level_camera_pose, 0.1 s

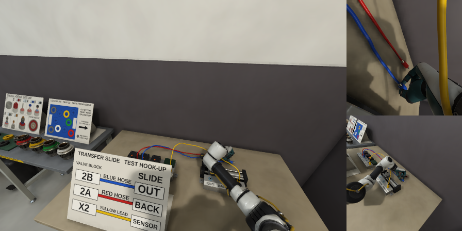R 349 635 560, 57 81 -14, 24 0 97, 1, tips 13 35 124, 16 59 125, 7 43 68, -10 40 61, -21 40 55. Base. Head -31 28. Camera 654, 0 49 87, 100 -1 0
R587659390557581486524500597001t500500500i500500500m500500500r500500500l500500500 B500500500 E500500

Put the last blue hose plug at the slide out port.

R587654390557581486523501597000t506513497i502489497m500500497r500500498l500501498
